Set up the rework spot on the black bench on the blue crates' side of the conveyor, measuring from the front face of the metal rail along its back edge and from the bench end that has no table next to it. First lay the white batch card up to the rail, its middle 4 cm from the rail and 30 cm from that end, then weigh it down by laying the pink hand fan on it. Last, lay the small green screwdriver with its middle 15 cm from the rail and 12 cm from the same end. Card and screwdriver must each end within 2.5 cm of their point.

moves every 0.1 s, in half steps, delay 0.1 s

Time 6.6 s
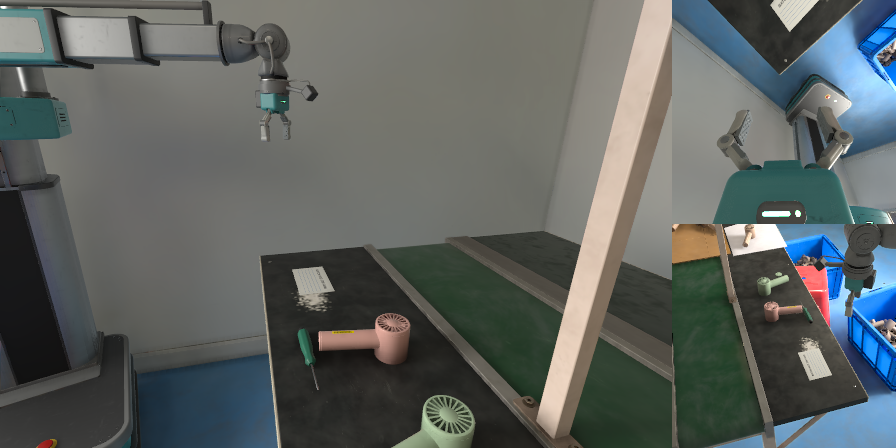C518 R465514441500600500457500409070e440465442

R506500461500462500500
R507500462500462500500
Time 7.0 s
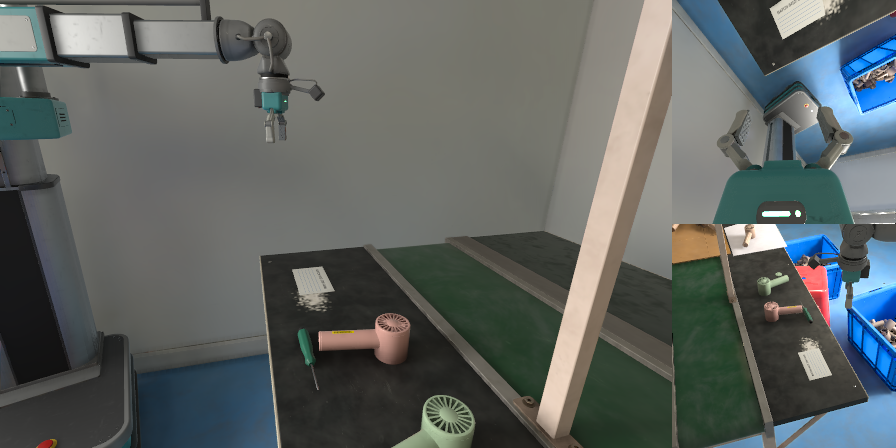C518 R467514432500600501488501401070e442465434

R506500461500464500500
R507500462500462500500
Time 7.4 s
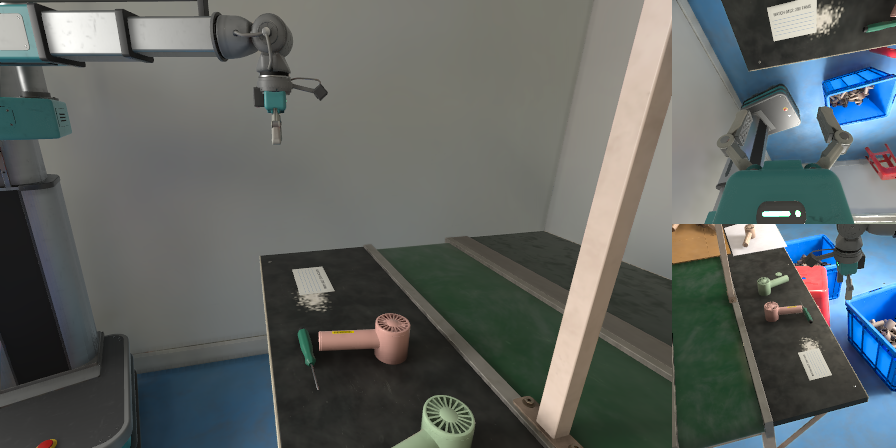C518 R468514423500600501516501401070e443465427

R503500483498486501500
hold
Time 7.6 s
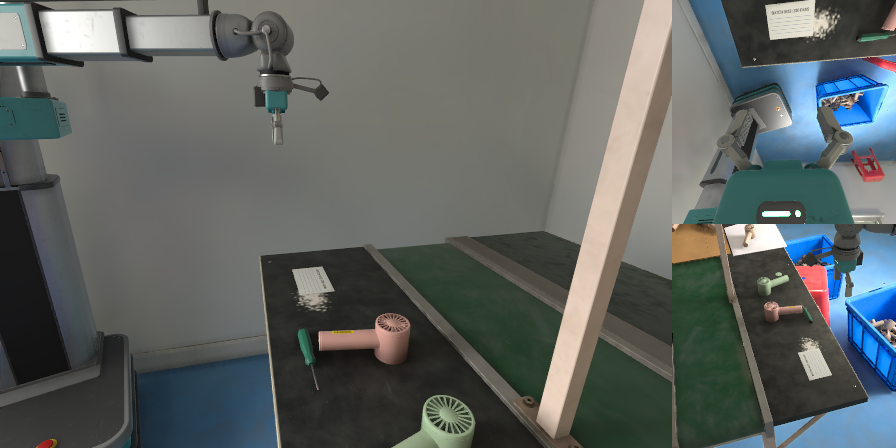C518 R469514421500600500523500403070e444465424

hold
hold
R500502500
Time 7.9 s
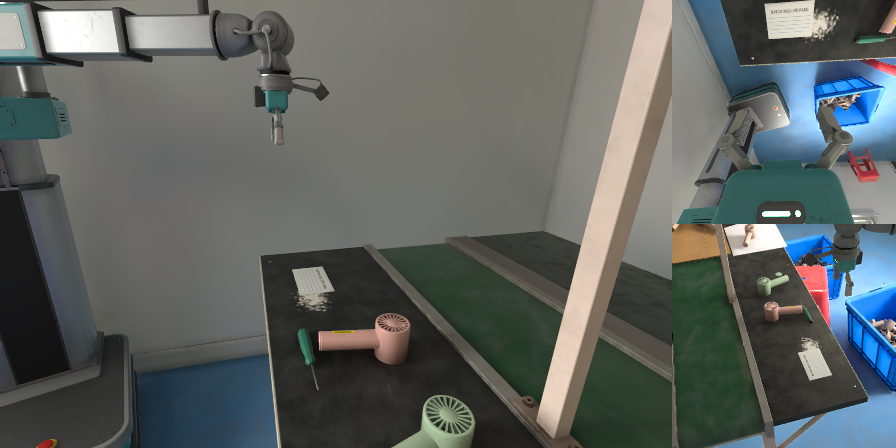C518 R469514420500600500524500403070e444465424

R500508500e499508498
R500516500e499518498
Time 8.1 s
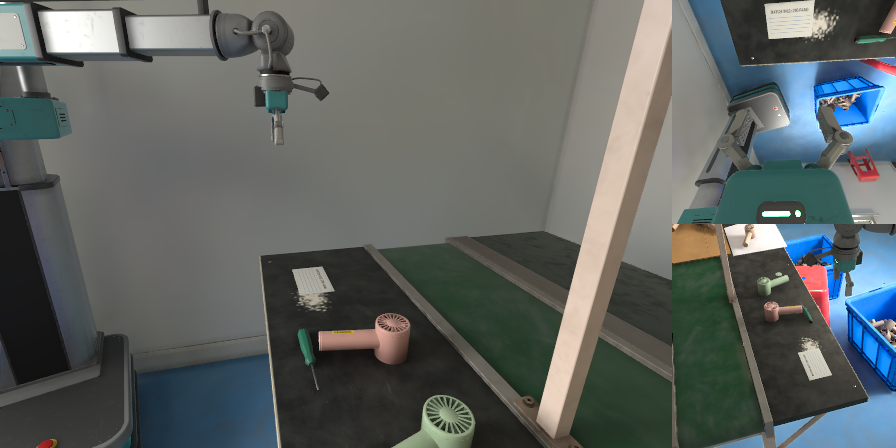C518 R469514420500600500524500403070e444465424

R500526500e499526498
R500534500e499534498
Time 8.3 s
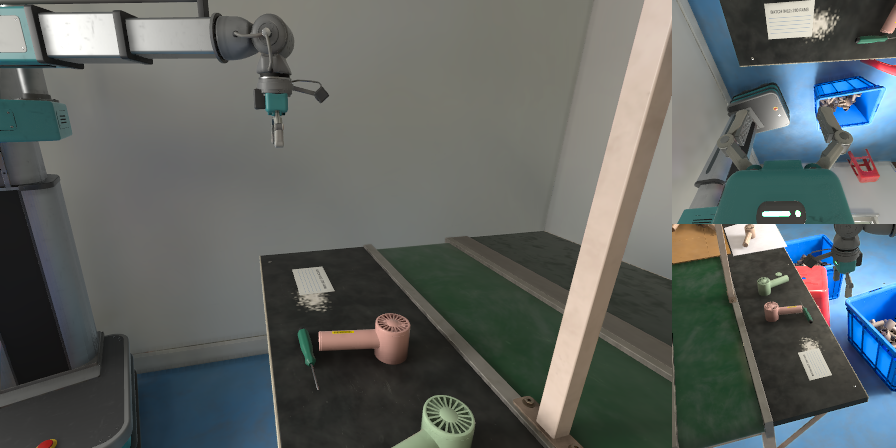C518 R469516420500600500524500403070e444467424

R500542500e497540500
R500550500e497544500
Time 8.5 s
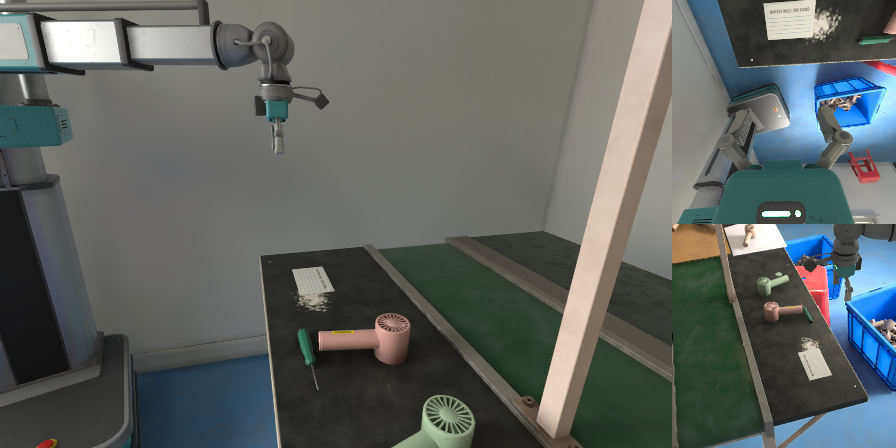C518 R469519420500600500524500403070e444470423

R500556500e498546501
R500558500e498544501
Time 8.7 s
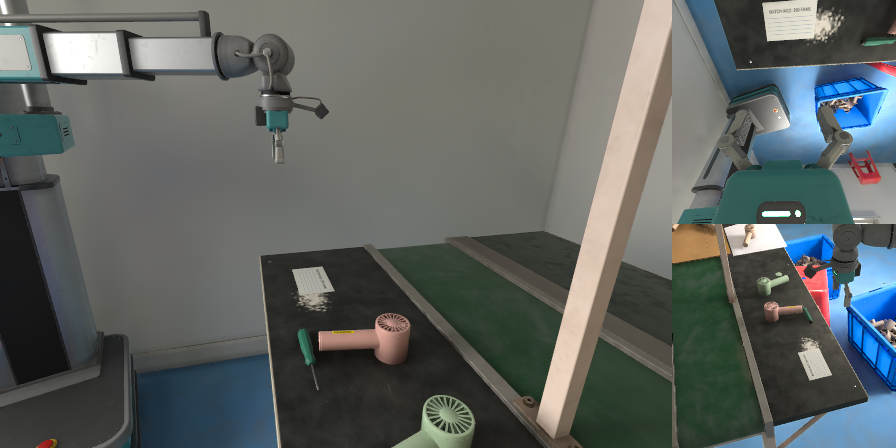C518 R469523420500600500524500403070e444475423

R500558500e498544501
R500556500e497544500
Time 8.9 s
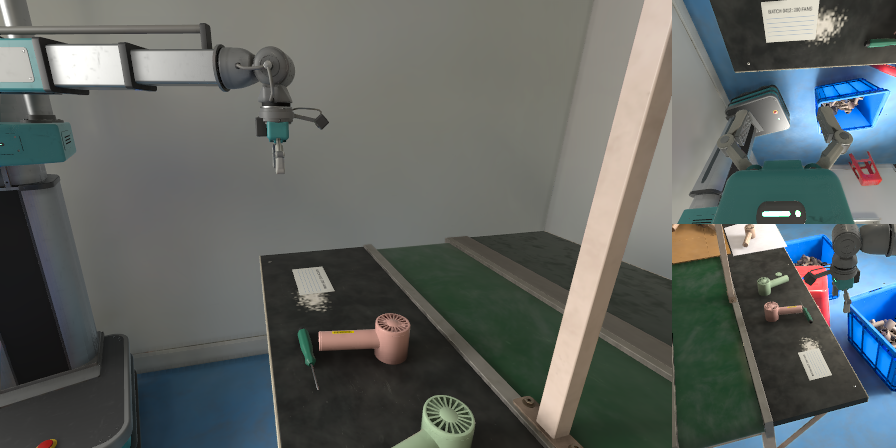C518 R469529420500600500524500403070e444480424

R500558500e497544500
R500558500e497544500
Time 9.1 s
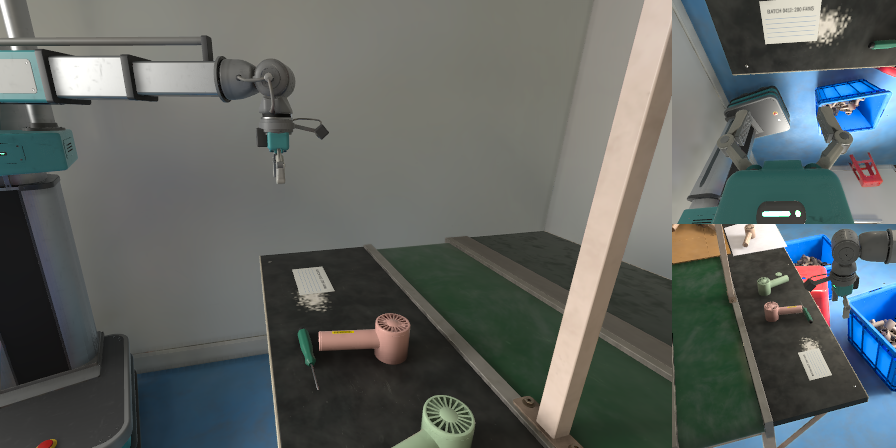C518 R469533420500600500524500403070e444485424

R500556500e497544500
R500556500e497544500
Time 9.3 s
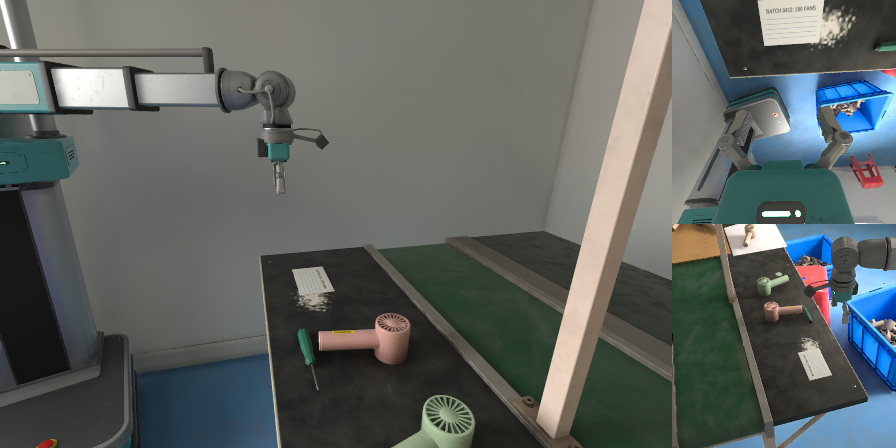C518 R469539420500600500524500403070e444490424

R500556500e497544500
R500556500e497544500
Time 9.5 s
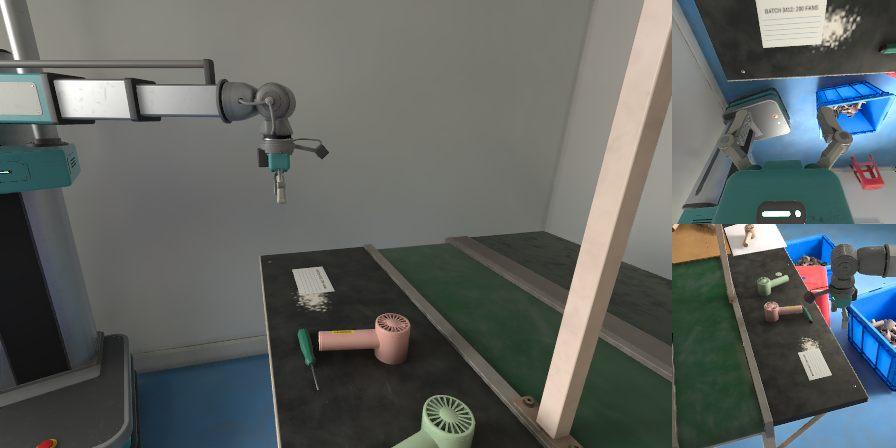C518 R469544420500600500524500403070e444495423

R500558500e497544500
R500556500e497544500
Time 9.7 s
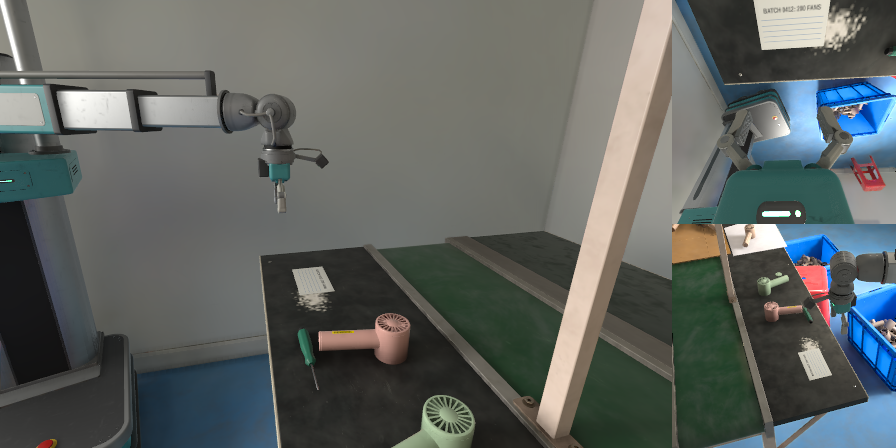C518 R469549420500600500524500403070e444500423

R500556500e497544500
R500556500e497544500
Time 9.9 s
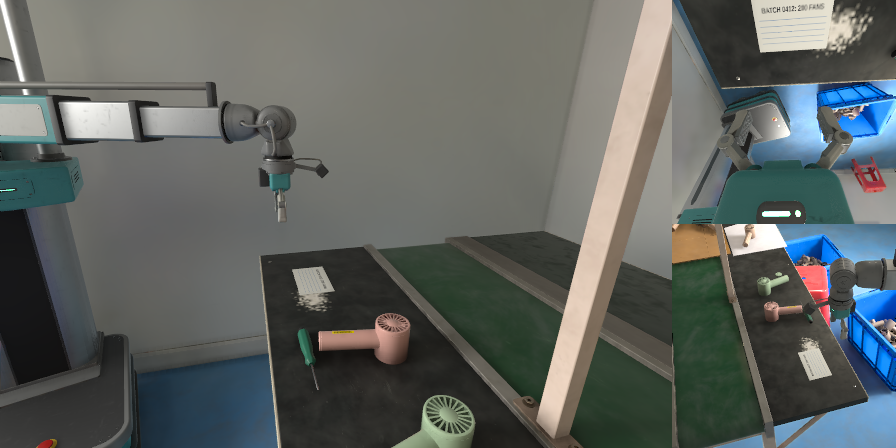C518 R469553420500600500524500403070e444505423

R500558500e497544500
R498556501e497544500
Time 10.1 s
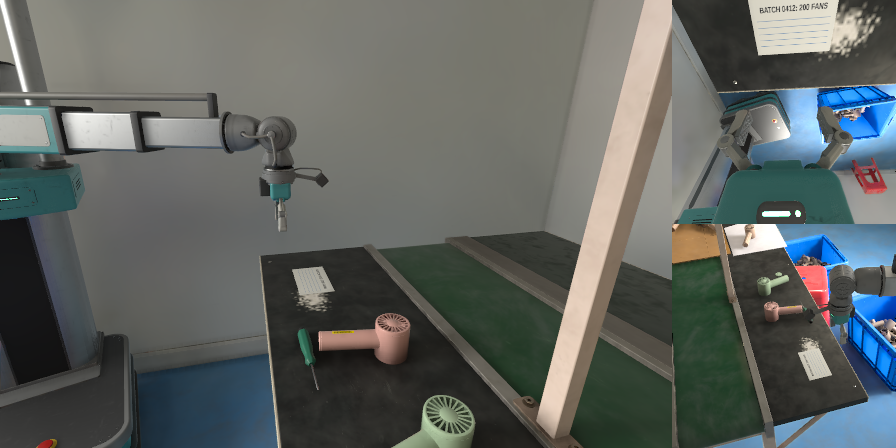C518 R469558420500600500524500403070e444510423

R498558501e497544500
R500556500e500544500
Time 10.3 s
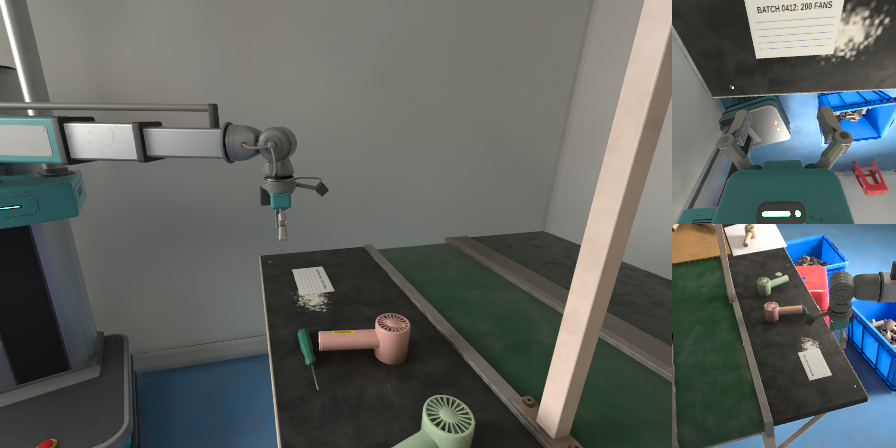C518 R469564420500600500524500403070e444515424

R500558500e500544500
R500558500e499544498
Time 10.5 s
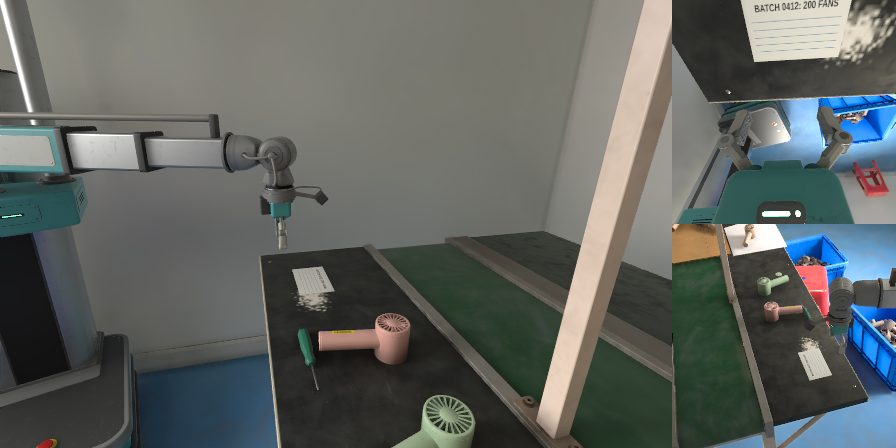C518 R468568420500600500524500403070e444520424

R500556500e499544498
R500556500e500544500
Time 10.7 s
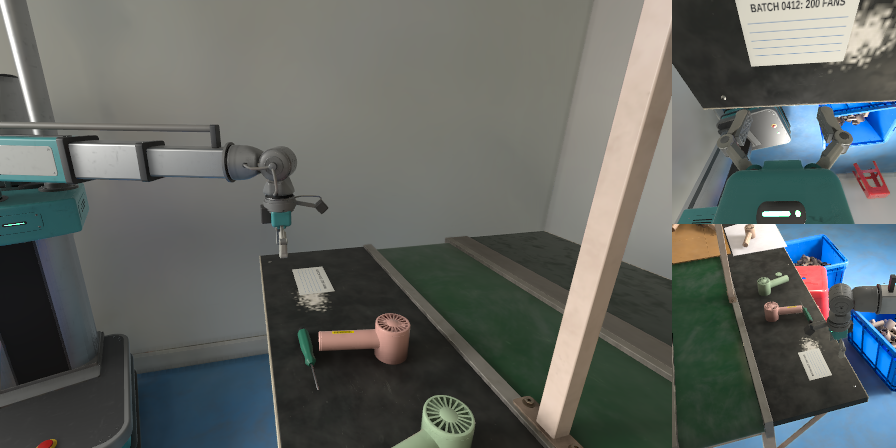C518 R469574420500600500524500403070e444525424

R500552500e500544500
R500546500e500544500
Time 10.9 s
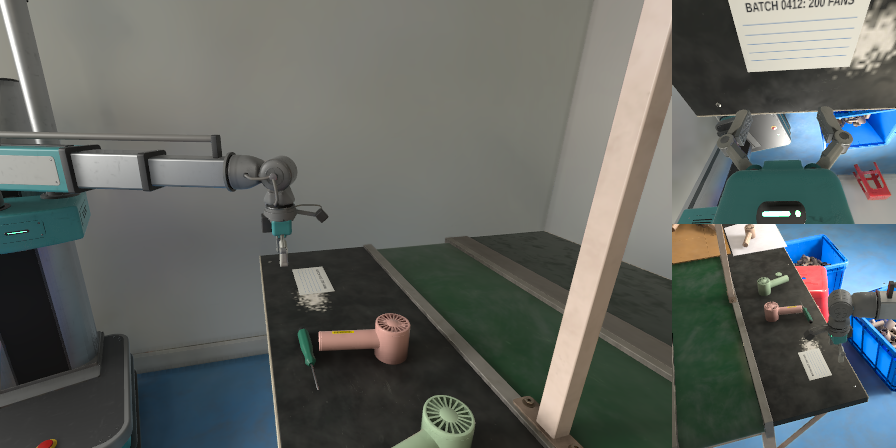C518 R469578420500600500524500403070e444530424

R500534500e500536500
R500520500e499522498
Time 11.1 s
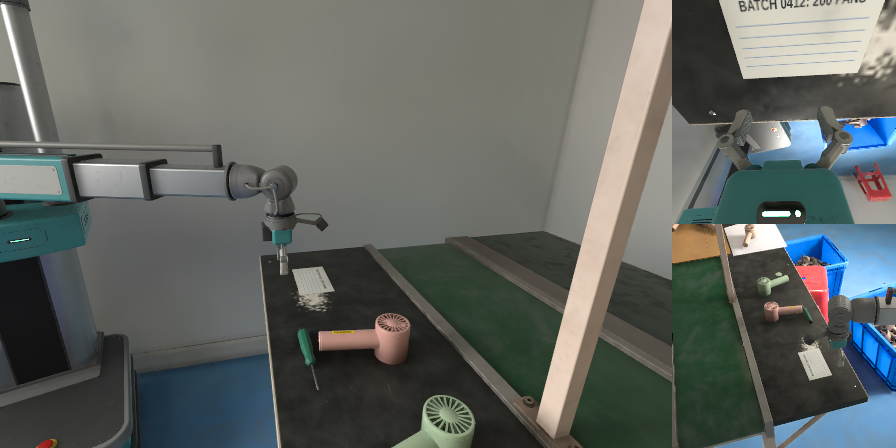C518 R469584420500600500524500403070e444535424

R500508500e499508498
hold
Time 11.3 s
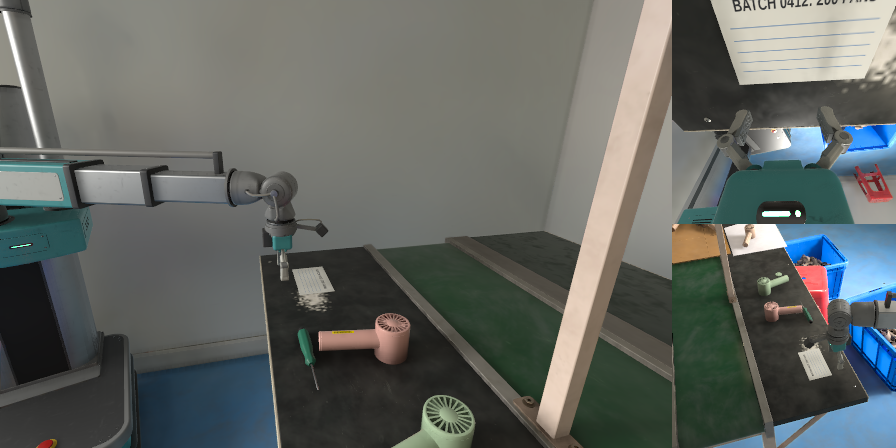C518 R469587420500600500524500403070e444538424

hold
hold
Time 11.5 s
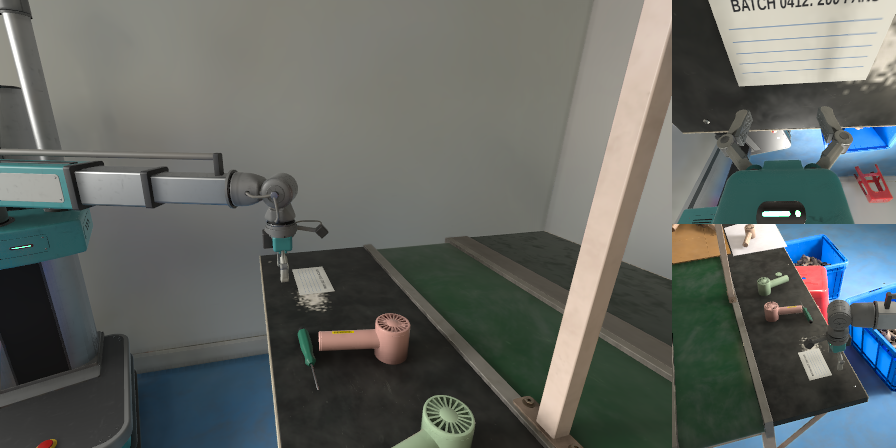C518 R469587420500600500524500403070e444538424

hold
R500502500
hold
R500504500
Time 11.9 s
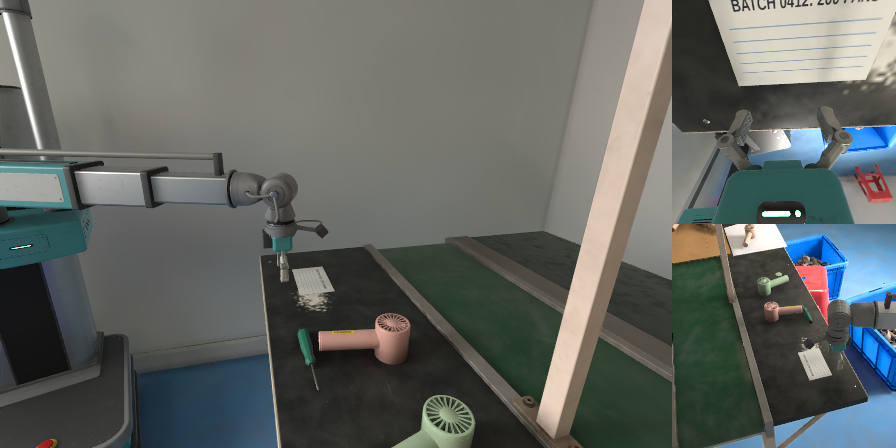C518 R469587420500600500524500403070e444538423

R500506500
R500508500
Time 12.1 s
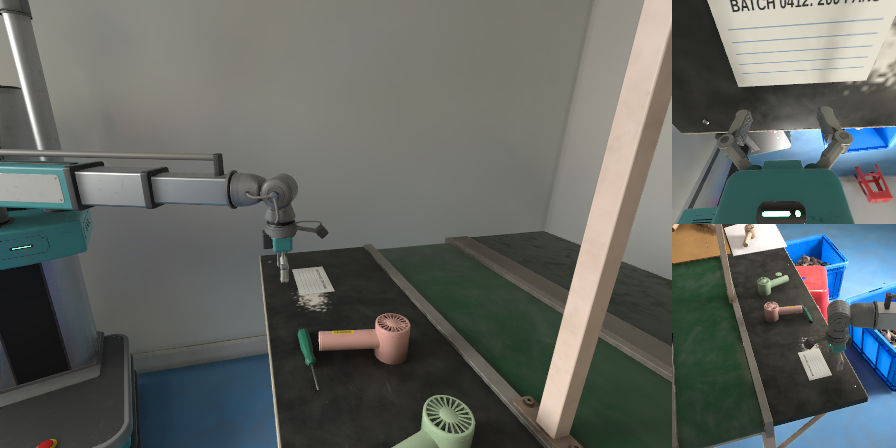C518 R469587420500600500524500403070e444539424

R500508500
R500508500
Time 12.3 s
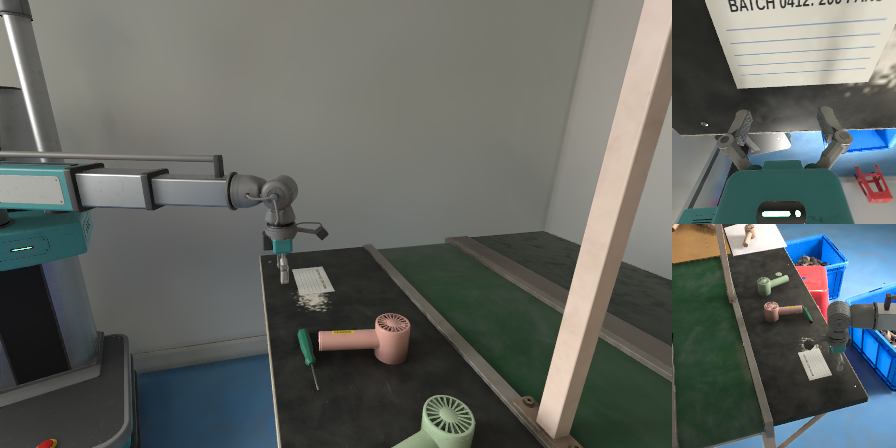C518 R469588420500600500524500403070e444540424

R500510500
R500510500
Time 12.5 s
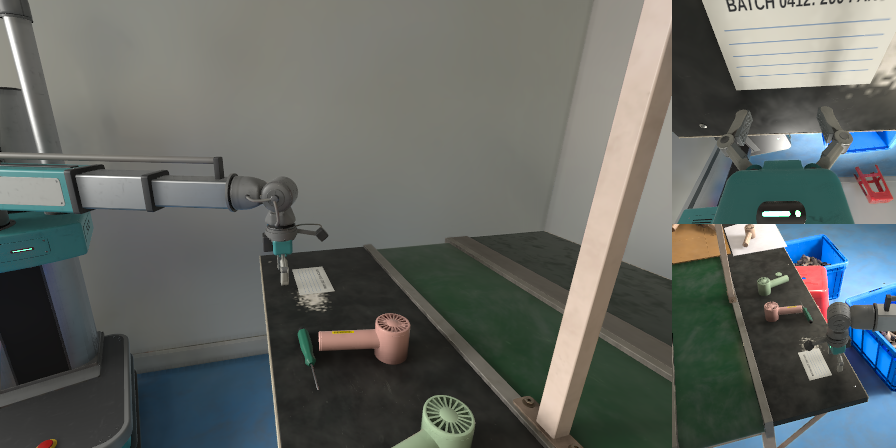C518 R469589420500600500524500403070e444540423

R500508500
R500508500
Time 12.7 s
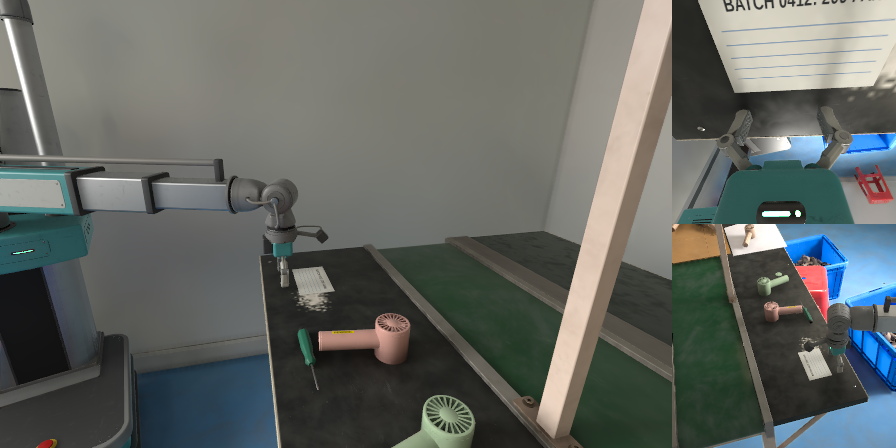C518 R469590420500600500524500403070e444542423

R500508500
R500506500
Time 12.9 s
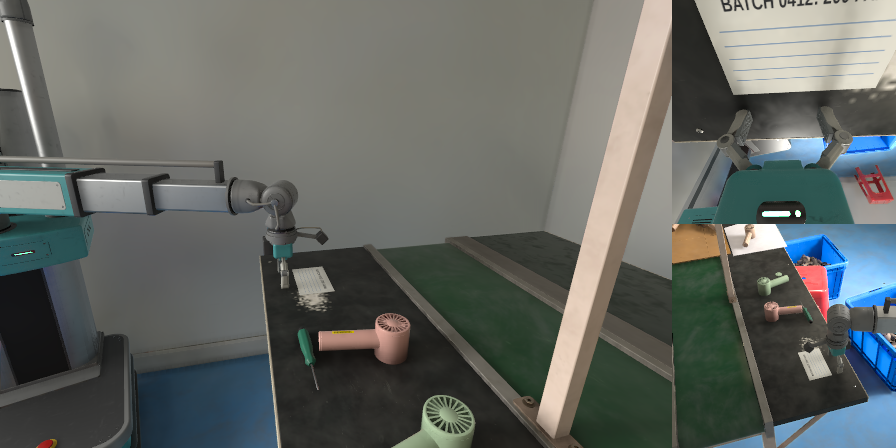C518 R469591420500600500524500403070e444542423

R500500500
hold
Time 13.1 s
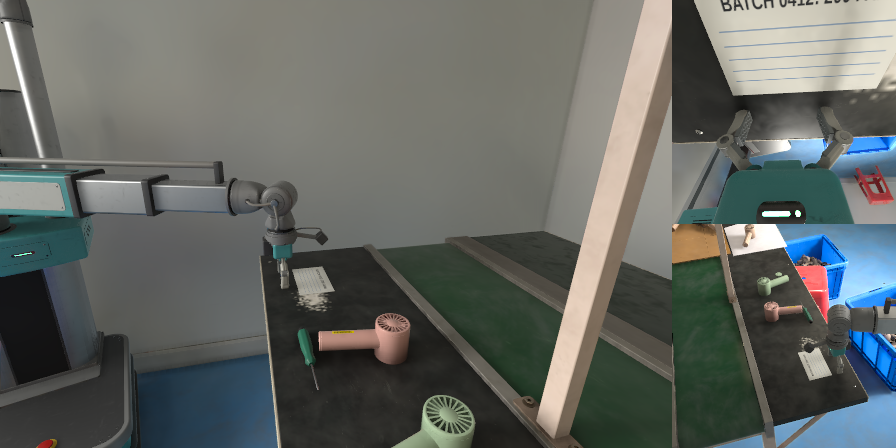C518 R469591420500600500524500403070e444543424

hold
hold
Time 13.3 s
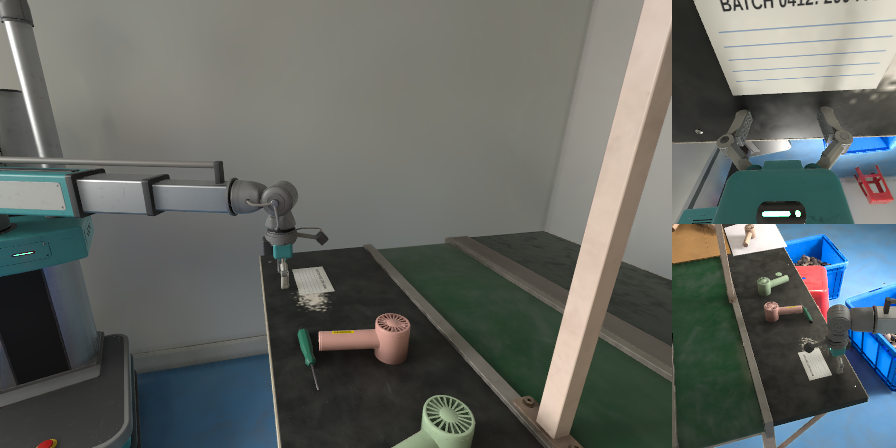C518 R469591420500600500524500403070e444543424

hold
R508500494
R519500489
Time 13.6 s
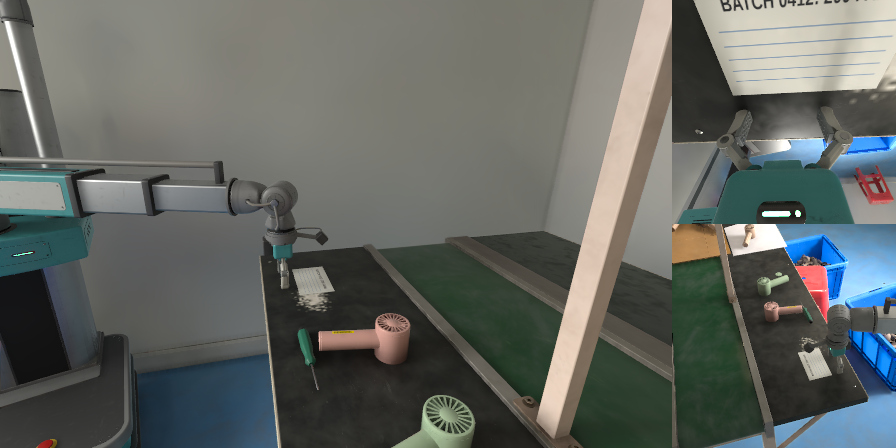C518 R469591420500600500524500403070e444543424

R525500487
R526500488
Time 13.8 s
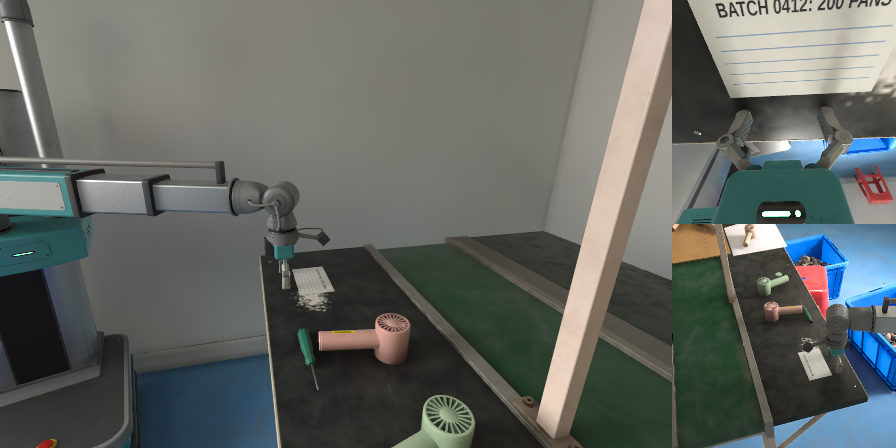C518 R470591420500600500524500403070e446543423

R522500496500506500500
R520500503500514500500
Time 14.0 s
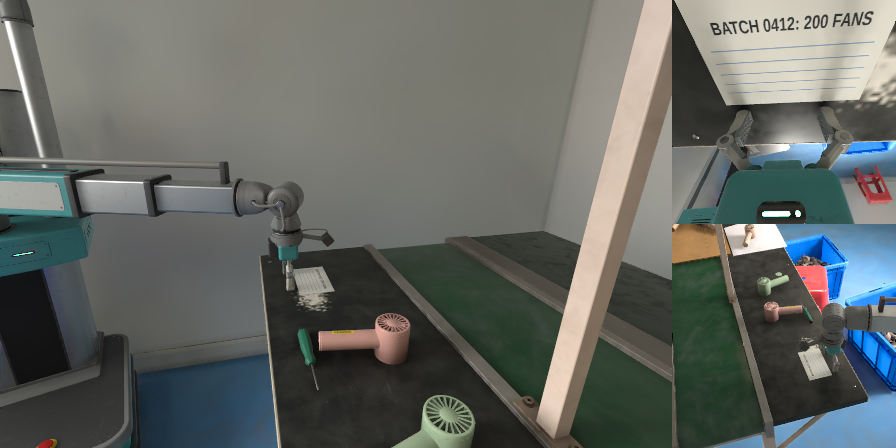C518 R473591418500600500524500403070e448543422

R520500510500524500500
R523500515500532500500
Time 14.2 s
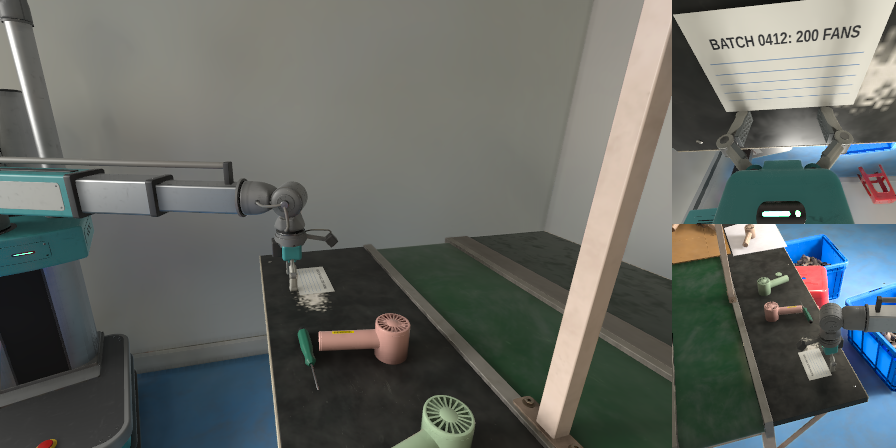C518 R474591418500600500520500402070e450543422

R526500516500536500500
R527500513500538500500
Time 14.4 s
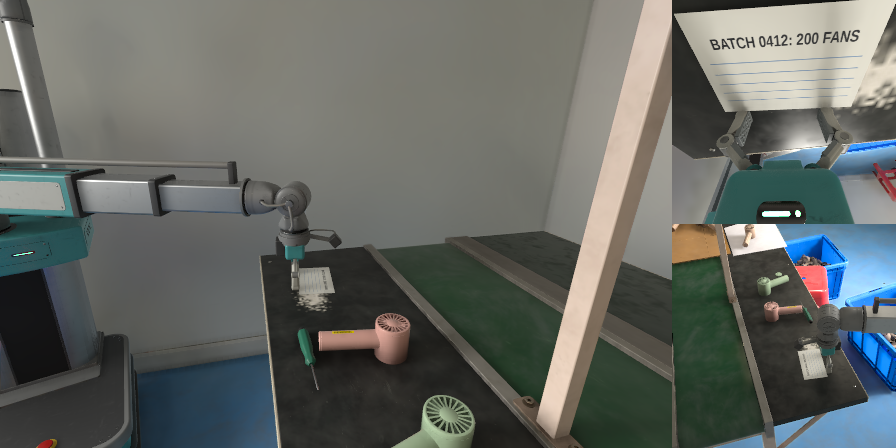C518 R477591420499600500508500400070e452543423

R528500512500538500500
R529500509500538500500
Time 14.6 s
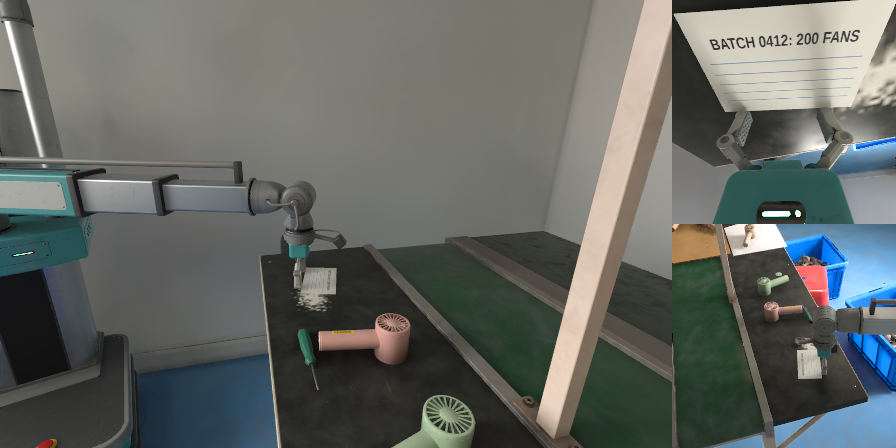C518 R479591421499600500494500400070e455543424

R529500506500538500500
R530500503500540500500
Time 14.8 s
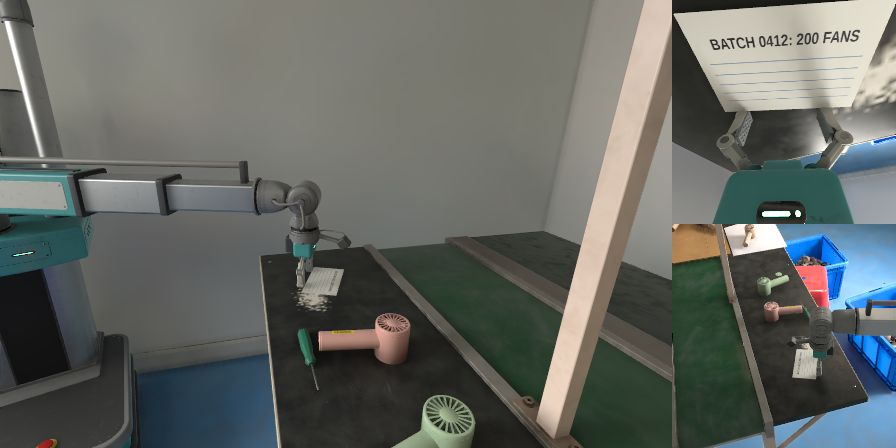C518 R482591422499600500481500402070e458543425

R531500502500540500500
R532500499500538500500
